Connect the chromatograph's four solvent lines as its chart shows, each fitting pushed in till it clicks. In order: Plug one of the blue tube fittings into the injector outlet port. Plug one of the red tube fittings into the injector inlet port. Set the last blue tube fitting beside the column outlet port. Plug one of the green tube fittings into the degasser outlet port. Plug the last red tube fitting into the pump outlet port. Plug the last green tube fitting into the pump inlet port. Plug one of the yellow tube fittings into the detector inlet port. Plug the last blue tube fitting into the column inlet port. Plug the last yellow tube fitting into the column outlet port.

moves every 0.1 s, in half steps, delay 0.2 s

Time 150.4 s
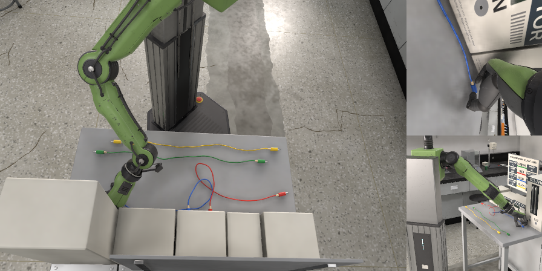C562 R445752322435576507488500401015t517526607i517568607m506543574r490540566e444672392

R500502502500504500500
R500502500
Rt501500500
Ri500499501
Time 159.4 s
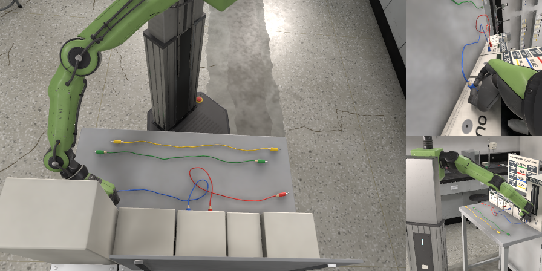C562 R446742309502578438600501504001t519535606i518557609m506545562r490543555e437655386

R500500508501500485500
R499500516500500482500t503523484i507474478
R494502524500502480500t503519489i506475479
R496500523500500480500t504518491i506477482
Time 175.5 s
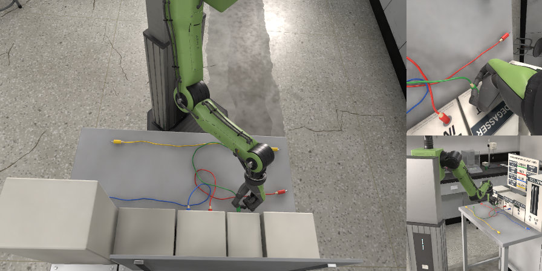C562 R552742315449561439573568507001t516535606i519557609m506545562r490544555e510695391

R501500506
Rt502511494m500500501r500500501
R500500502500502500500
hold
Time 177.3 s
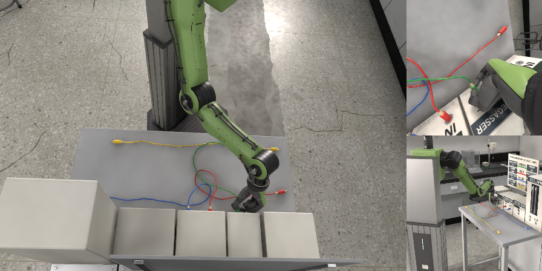C562 R551742312443563447572569505002t517534607i518557608m506545562r490544555e514692387

hold
R499500494500502498500t501514492i503485490
R498500490498502498500t501517491i504483488
R500498488t501519489i504481486
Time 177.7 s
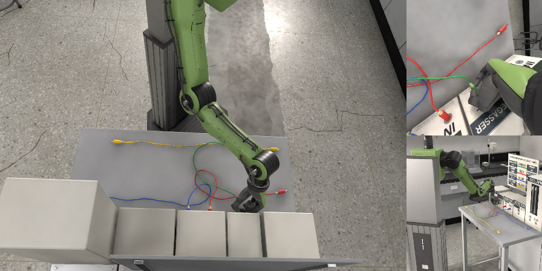C562 R551742312443563447572569505002t518534607i518557608m506545562r490544555e515691386

R500500488t502522487i504479484
R500500488t502524484i505477482
Rt502525483i505477481
Rt502525483
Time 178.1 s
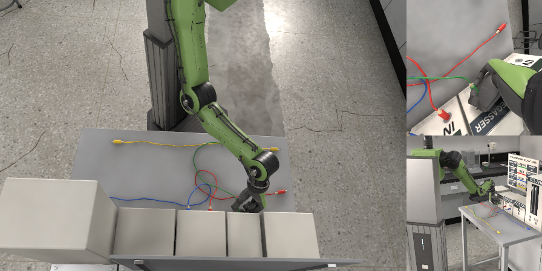C562 R551742310443563447572569503002t518534607i519557608m506545562r490544555e515691386

hold
Rt502520488i504481486
R499500496t500507496i501493496
R500500500t500499500i500501500
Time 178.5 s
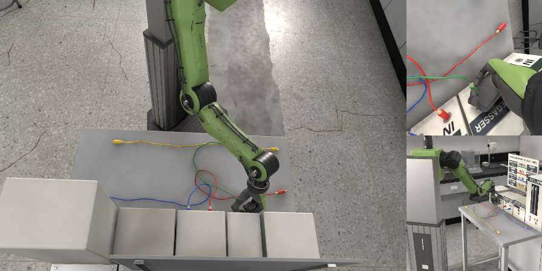C562 R551741310443563447572569503002t518534607i519557608m506545562r490544555e515691386

Rt500498500i500502500
Rt500496500i500503500
R501500504t500497500
R500502508500500498500t500499500
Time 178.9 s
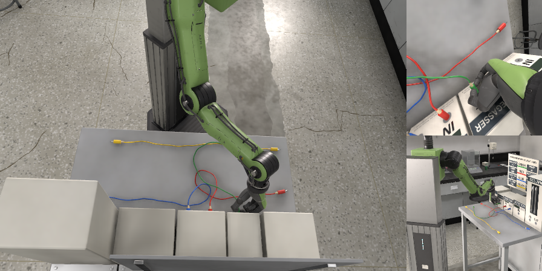C562 R551741310443563447573569503004t518533607i519558608m506545562r490544555e514691386

R499504515497502496500t500501500i500502500m500500501r500499501
R498504519497502496500t500502500m500499505r500498505
R500504518499502496500i499501500m500499506
R499502515499502496500m500500506r500499505
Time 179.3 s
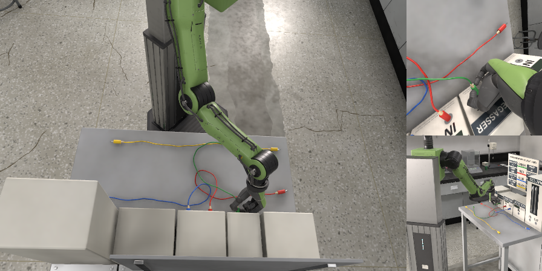C562 R551742312443563447573568502007t518531607i519560608m506545562r490543555e513692387

Rm500500506r500499505
Rm500499505r500499505
R500500498500500500500m500499504r500499504
hold
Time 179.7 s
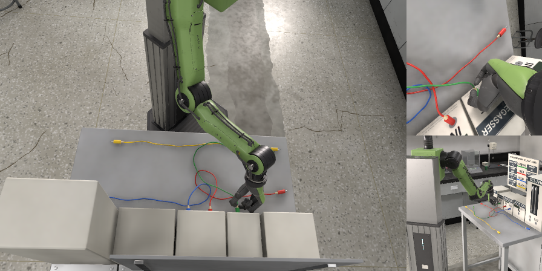C562 R551742315444564447575566501006t518532607i518561608m506545570r490541562e511694389

hold
Rm500500501
Rt500505500i501495500
hold
Rt499504500i500495500
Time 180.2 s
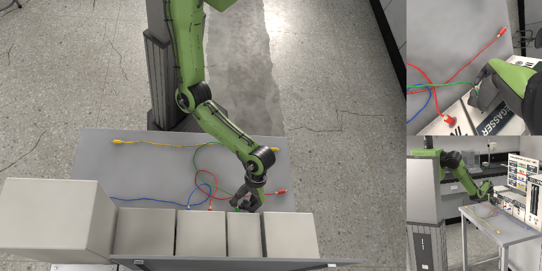C562 R551742314444564447575566501005t518532607i518561608m506543574r490540566e511694389

Ri500495500
Ri501495500
Rt500497499i500499499
Rt500502498i501496498m500500499r500500499
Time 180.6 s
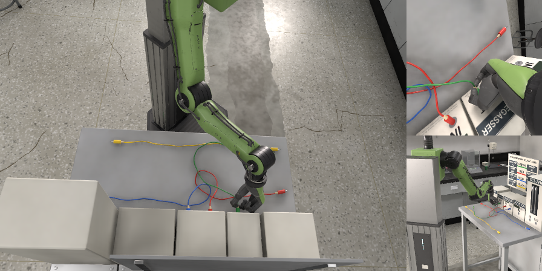C562 R551742314444564447575566501000t518536607i519555609m507543574r490540566e511694389

Rt501506496i501493496m500500497r500500497
Rt501506497i501494497
Rt500503499i500497499m500500497r500500497
Rm500500497r500500497
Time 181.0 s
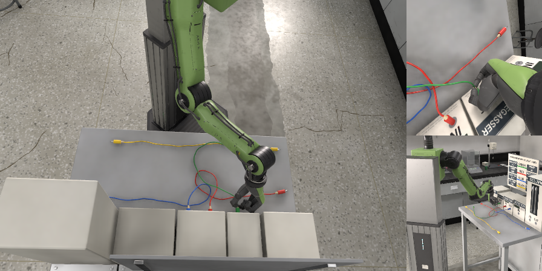C562 R551742314444564447575566501000t518536606i519553608m507543572r490540563e511694389

Rm500500497
Ri501496498m500500497r500500497
hold
R502500498t501504498m500500497r500501498
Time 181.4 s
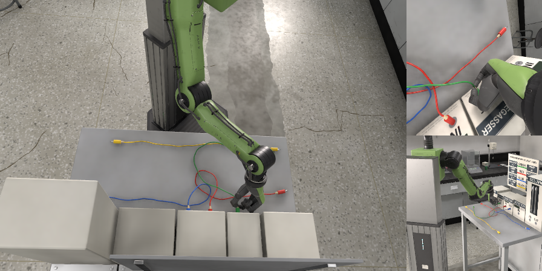C562 R551742314444564447575566501000t517536606i519553608m507543568r490540560e511694389

R500498492
R502498487
R501498485t500505498m500501499r500501499
R501498484500500500500i501495497m500501499
R500498482t500506498i501494497m500501498r500501498
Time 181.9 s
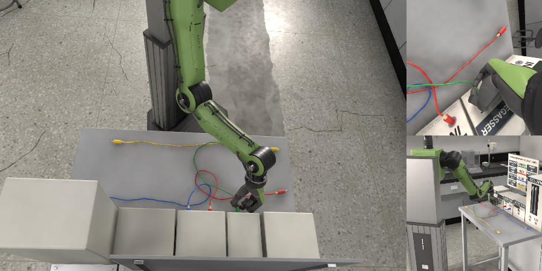C562 R551742314444563447575567501000t519536606i519553608m507544565r490541558e512693388

R502498479t500507498i501493497
R502498477498500500500t499507497i500493496r500501499
R501496475t499508497i500492496
R502498477
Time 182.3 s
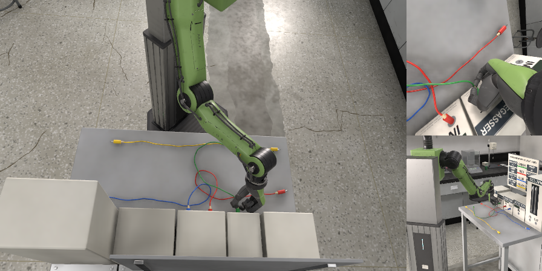C562 R551742313443563447574567501000t519537605i520553607m507545563r490543556e513693387

R504496479
hold
hold
R502498489500500500500t500507498i501493497
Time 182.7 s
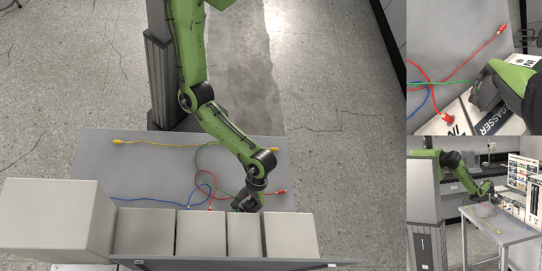C562 R551742312443563447574567501000t518537605i519553607m507545563r490543556e513692387

R502498500t500503499i501498498m500500502r500499502
R507494505500500498500t499495502i499507500m500497504r500499505
R514486511499502496500t499491501i498514500m499499509r500497507
R522476518500506492500t499490501i498514500m499500509r500498507
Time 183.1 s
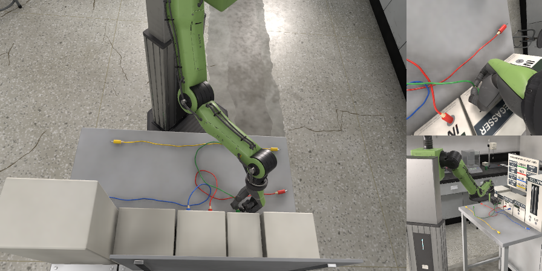C562 R551742313443563447574567501000t518537605i519554608m507544564r490543557e513693388

R527470521500512490500i499508500m500501506r500499505
R528466519499518484500
R530464517498526480500m500500501
R529468515498530478500
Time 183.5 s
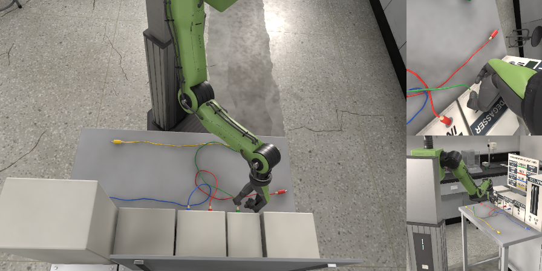C562 R555738316444566450577563498013t517527606i517568607m506543573r490540565e514693389

R531470512497530476500
R529478513497530476500
R525482511499530476500
R524486509499530476500
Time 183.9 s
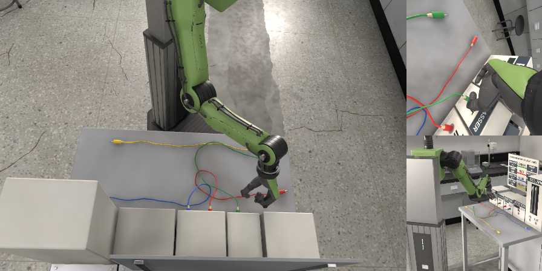C562 R561732319446574459584550481014t517526607i517568607m506543574r490540566e515693389

R524490509499530476500
R523492512501528475500
R523494512501528475500
R522494510501528475500
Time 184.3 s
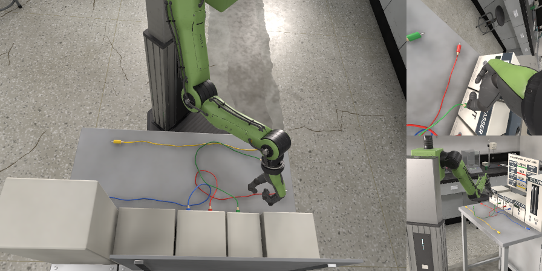C562 R567729322454584471585533459014t517526607i517568607m506543574r490540566e516694391

R520496508501528475500
R518498509501528475500
R518500509501528473500
R518500509503528473500
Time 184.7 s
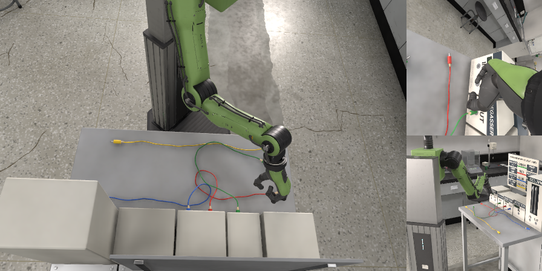C562 R572728324463590480581521445014t517526607i517568607m506543574r490540566e516695392

R518500507503528475500
R516500507503528475500
R516502507503526473500
R514504507503526473500
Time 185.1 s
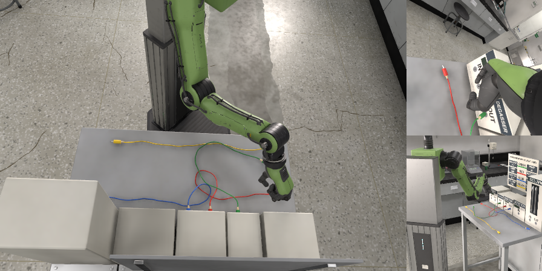C562 R576728326477597488570508429014t517526607i517568607m506543574r490540566e515696394

R513504506505526473500
R511506506505526473500
R511508506507526472500
R509510506507526472500
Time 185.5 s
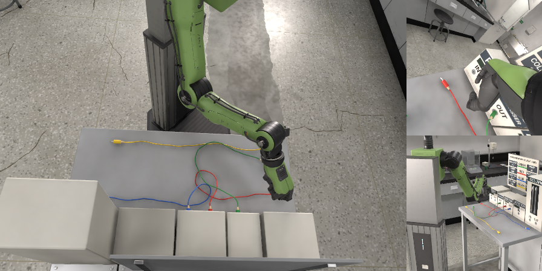C562 R579729328494600493556497417014t517526607i517568607m506543574r490540566e512698396

R509512506507526472500
R507516507507524472500
R505520507507524472500
R504526507509524472500
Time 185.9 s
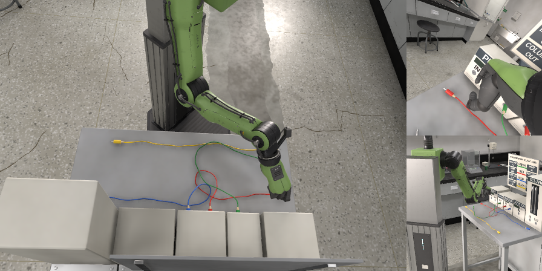C562 R582731329514599497538492408014t517526607i517568607m506543574r490540566e510699399

R503530505509524472500
R501534506511522473500
R500536508509520476500
R497532507508518478500
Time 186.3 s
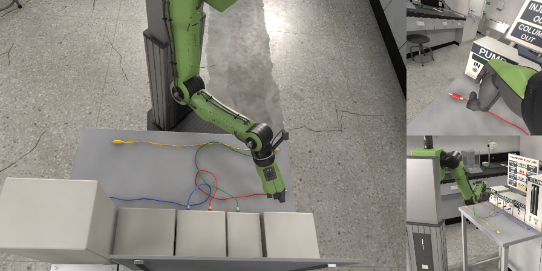C562 R584737330536593499517493402014t517526607i517568607m506543574r490540566e505702403

R497526505506514480500
R497520505506510487500
R498514502504508491500
R498508502
